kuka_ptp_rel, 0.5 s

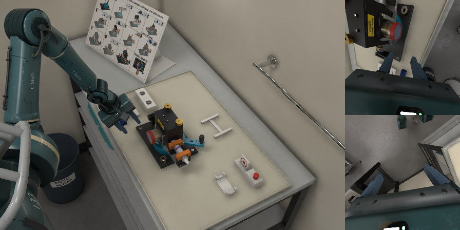R joints 131 48 -104 112 -58 96 -117, 371 -190 1167, 0 0 -100, 0 100 0, 110. L joints -7 144 -51 128 -60 -1 -67, 299 507 971, 41 13 -90, -83 -37 -42, 46. Torso joints 413. Base. Camera 386 -375 1935, 5 69 -72, 100 -6 0

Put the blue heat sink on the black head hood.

R: PTP_REL {A1 -0.06, A2 0.22, A3 -0.05, A4 0.06, A5 -0.09, A6 -0.02, A7 -0.15}
L: PTP_REL {A1 6.76, A2 -10.94, A3 6.67, A4 -16.95, A5 9.87, A6 42.12, A7 2.68}
